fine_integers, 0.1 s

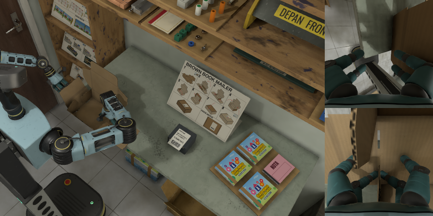R 443 -97 16, -3 0 -100, -1 100 0, 91, tips 21 -52 131, 19 54 132, -19 7 126, -19 -7 125. L 413 226 62, 7 -56 -83, -4 -83 56, 58, tips 19 37 119, 19 -37 119, -19 -36 119, -19 36 119. Base. Camera -183 -880 1541, 48 33 -82, 61 -79 4
44332,-9725,1576,185,-31068,-43,9058,2054,-5250,13111,1857,5428,13189,-1857,671,12557,-1857,-722,12507,41295,22631,6217,25488,-289,1035,5765,1859,3705,11929,1857,-3681,11918,-1857,-3631,11927,-1857,3644,11892,0,0,0

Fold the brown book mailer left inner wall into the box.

44275,-9784,979,268,-31087,18,7590,2080,-4872,13222,1857,4512,13385,-1857,-529,11928,-1857,499,11857,41426,18194,7720,26326,-228,1140,5736,1861,3707,11933,1857,-3570,11918,-1857,-3610,11867,-1857,3677,11933,-3,-20,-1
